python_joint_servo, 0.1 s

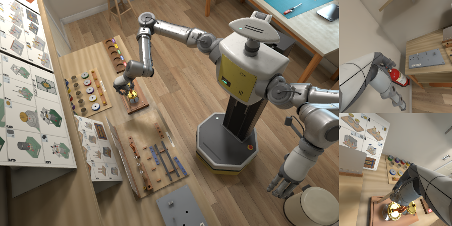R joints 55 85 -58 128 53 -90 105, 581 -428 1033, 0 2 -100, 68 -73 -1, 0, tips 17 39 134, 17 63 135, 7 48 69, -11 46 61. L joints 55 128 -26 135 105 -70 56, 425 440 1286, 0 0 -100, -97 -26 0, 104, tips 9 10 133, 25 -112 135, 6 -113 136, -11 -113 131. Torso joints 727. Base. Camera 795 396 2061, -27 -44 -85, -77 63 -8
right.servo_j([0.960, 1.490, -1.019, 2.236, 0.932, -1.579, 1.836])
right.gripper.move(0.000)
right.move_thumb(0.017, 0.039, 0.134)
right.move_index(0.017, 0.063, 0.135)
right.move_middle(0.007, 0.048, 0.069)
right.move_ring(-0.011, 0.046, 0.061)
left.servo_j([0.961, 2.241, -0.451, 2.351, 1.838, -1.217, 0.971])
left.gripper.move(0.104)
left.move_thumb(0.009, 0.010, 0.133)
left.move_index(0.025, -0.112, 0.135)
left.move_middle(0.006, -0.113, 0.136)
left.move_ring(-0.011, -0.113, 0.131)
torso.move(0.727)
base.move(0.000, 0.000, 0.000)

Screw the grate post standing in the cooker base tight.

right.servo_j([1.003, 1.444, -1.045, 2.222, 0.953, -1.706, 1.958])
right.move_thumb(0.018, 0.050, 0.130)
right.move_index(0.019, 0.051, 0.132)
right.move_middle(0.007, 0.048, 0.068)
right.move_ring(-0.011, 0.046, 0.060)
left.servo_j([0.966, 2.247, -0.455, 2.355, 1.842, -1.213, 0.970])
left.move_thumb(0.009, 0.010, 0.134)
left.move_middle(0.007, -0.112, 0.135)
